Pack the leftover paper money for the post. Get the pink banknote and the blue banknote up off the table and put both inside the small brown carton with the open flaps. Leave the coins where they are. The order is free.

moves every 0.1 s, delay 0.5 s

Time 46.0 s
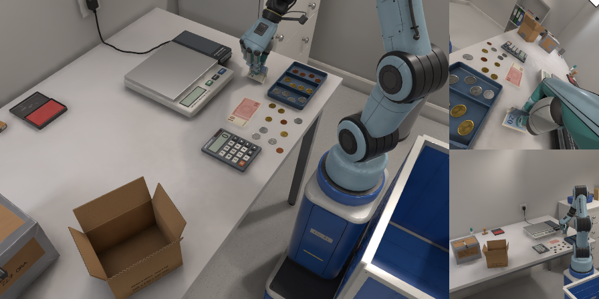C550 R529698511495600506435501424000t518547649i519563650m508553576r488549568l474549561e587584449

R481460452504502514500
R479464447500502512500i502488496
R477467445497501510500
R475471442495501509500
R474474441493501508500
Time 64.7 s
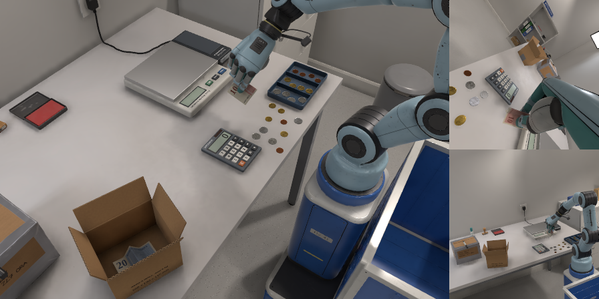C550 R511676458463592513448491415000t518546649i520561649m507553574r488551567l474549561e617586408

R470474439488504505500
R469477437488504503500
R469479436488504503500
R468482435488504501500
R468484434488504501500
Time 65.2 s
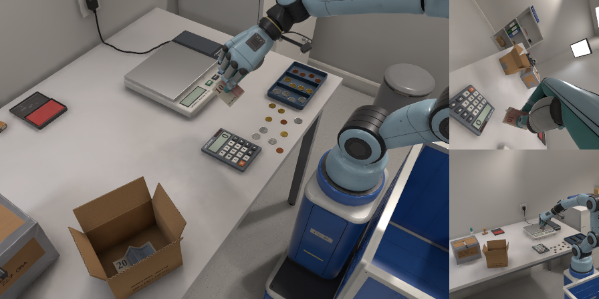C550 R501662439453588507445478419000t518546650i520562649m507553574r488551567l474549561e631588408

R467487434489504499500
R467489434490504498500
R467492434491504497500
R467494434492504496500e457484518
R467496434493504495500
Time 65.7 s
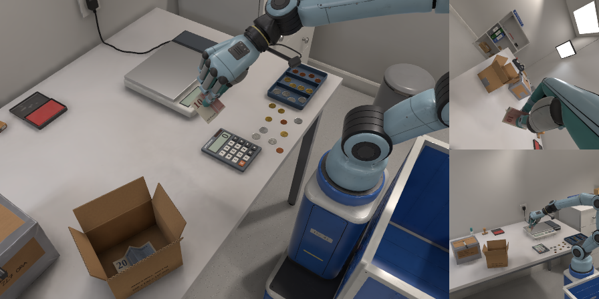C550 R487653411451587496441463428000t518546650i520562649m507553574r488551567l474549561e634587420

R467497435493504494500
R467500435494504493500
R467502436495504493500
R467503437496504492500
R468504438496504492500e444489480
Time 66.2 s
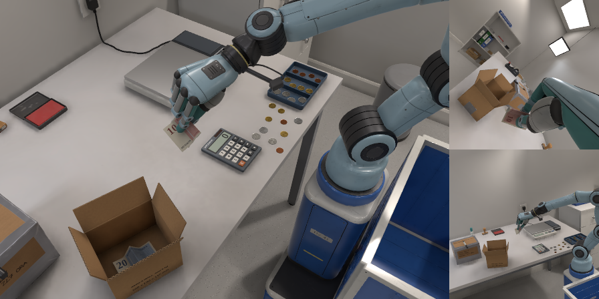C550 R475649387454588489436458436000t518546650i520561649m507553574r488551567l474549561e620581430

R470505440497504491500e446494476
R471505443498504491500
R475504451498504492500
R480504461499503494500
R488503475499502496500
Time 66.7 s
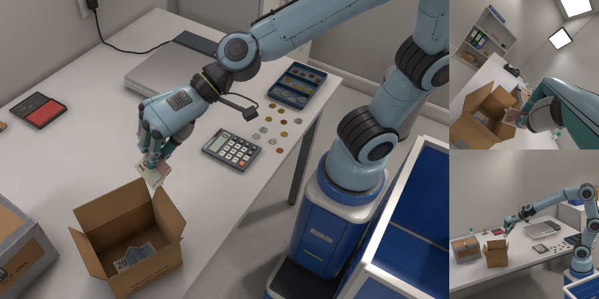C550 R463649362463592485428462442000t518546650i520561649m507553574r488551567l474549561e598574426

hold
R498501495
hold
hold
hold
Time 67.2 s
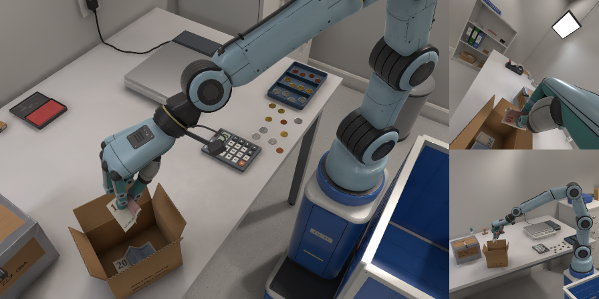C550 R453652342473595485421469447000t518546650i520561649m507553574r488551567l474549561e581573418

R500507499502500496500
R499515499505500492500
R498530499508500487500
R497541499510500484500
R497551499510500483500
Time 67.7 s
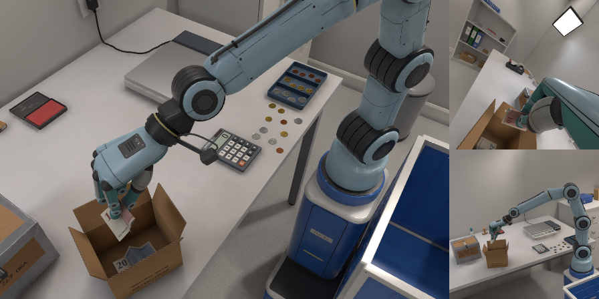C550 R452652340474595485421470447000t518546650i520561649m507553574r488551567l474549561e580573417

R497557499509500485500
R498559499507500489500
R499558500504500493500
R500554500
R501549501
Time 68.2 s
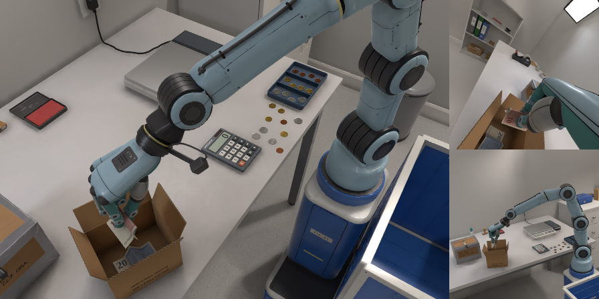C550 R452664340490599494417488445000t518546650i520561649m507553574r488551567l474549561e571575412

R501539500
R501528500
R500516500
hold
hold
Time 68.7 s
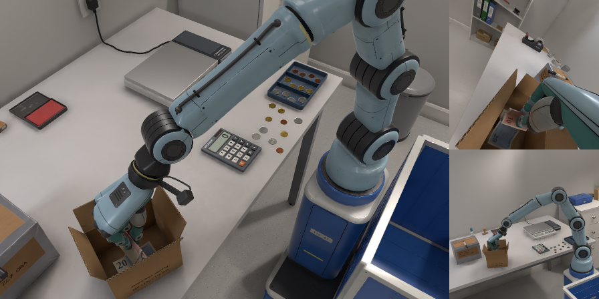C550 R451688340500600500417500445000t518546650i520561649m507553574r488551567l474549561e560580406

hold
hold
Rt501511496i502492497m500500501
R500499500t501500498i500503500m500499506r500498505l501499502
R500498500t500488498i498516500m500499510r500497510l501498507
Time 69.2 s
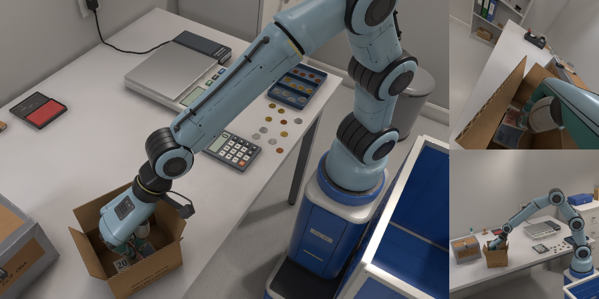C550 R451694340500600500417500445000t518546650i520561649m507553574r488551567l474549561e557582405

R500495500t500485499m500501509r500499507l501498506
R500486500t500485500i498520499m500500507r500499503
R500474500t500492500i499511499m500499504r500500502l500500502
R500457500500500501500m500499503r500499503l500500502
R501444500499500502500i500501500
R501435501497500506500m500500501r500500502l500500502
R502434501494500510500
